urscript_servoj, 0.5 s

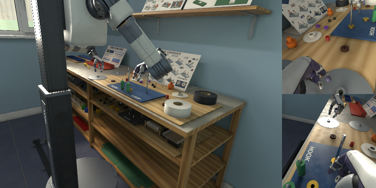R joints 35 24 -52 92 81 -76 -27, 406 -5 907, -43 7 -90, 17 99 0, 29, tips 15 16 125, 15 77 125, 7 44 74, -10 40 66, -21 39 60. L joints -2 49 11 69 93 -90 -62, 372 478 868, -31 -31 -90, -71 70 0, 22, tips 15 -21 124, 15 -72 125, 6 -44 74, -10 -40 66, -22 -39 60. Torso joints 811. Base. Camera -333 -915 1208, 62 71 -33, 77 -64 5
servoj([0.6041, 0.4265, -0.9125, 1.6003, 1.4178, -1.3271, -0.4713]) # right
rq_move(178) # right
set_thumb([0.015, 0.016, 0.125]) # right
set_index([0.015, 0.077, 0.125]) # right
set_middle([0.007, 0.044, 0.074]) # right
set_ring([-0.010, 0.040, 0.066]) # right
set_little([-0.021, 0.039, 0.060]) # right
servoj([-0.0348, 0.8622, 0.1859, 1.2063, 1.6236, -1.5655, -1.0780]) # left
rq_move(197) # left
set_thumb([0.015, -0.021, 0.124]) # left
set_index([0.015, -0.072, 0.125]) # left
set_middle([0.006, -0.044, 0.074]) # left
set_ring([-0.010, -0.040, 0.066]) # left
set_little([-0.022, -0.039, 0.060]) # left
set_torso([0.811])
set_base([0.000, 0.000, 0.0000])

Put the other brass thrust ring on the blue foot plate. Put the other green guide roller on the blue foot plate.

servoj([0.6206, 0.3415, -0.9808, 1.4680, 1.4291, -1.3720, -0.6558]) # right
rq_move(177) # right
set_little([-0.021, 0.039, 0.059]) # right
servoj([-0.0344, 0.8618, 0.1863, 1.2049, 1.6242, -1.5656, -1.0789]) # left
set_thumb([0.015, -0.022, 0.124]) # left
set_ring([-0.010, -0.041, 0.066]) # left
set_little([-0.021, -0.039, 0.059]) # left
